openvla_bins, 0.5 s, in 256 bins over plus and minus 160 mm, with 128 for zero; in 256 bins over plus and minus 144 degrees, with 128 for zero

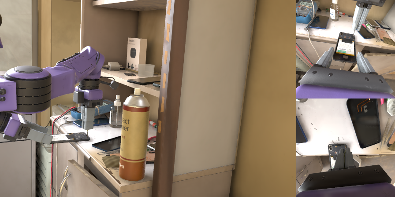R -197 87 1037, -7 98 19, 64 19 -74, 7. L -326 117 1010, 78 38 50, 45 20 -87, 72. Camera 350, 7 -98 -19

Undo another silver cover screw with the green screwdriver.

128 123 127 126 158 134 1 128 128 128 128 128 128 188
